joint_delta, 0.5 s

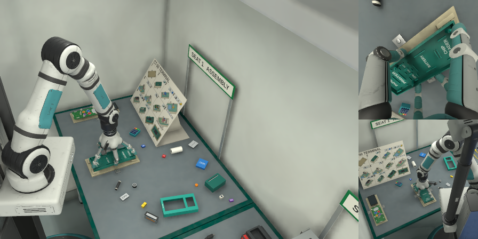R joints -53 30 129 -1 22 -59, 299 314 32, 0 -1 -100, -39 92 -1, 86, tips 0 -52 147, 99 -32 140, 30 41 147, -30 41 146, -103 -34 137. Torso joints 697. Base. Camera 445 -785 1182, 11 76 -64, 99 -8 7

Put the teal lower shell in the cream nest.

R502495499506508492485t500512498i496501502m498490498r502491498l505502504
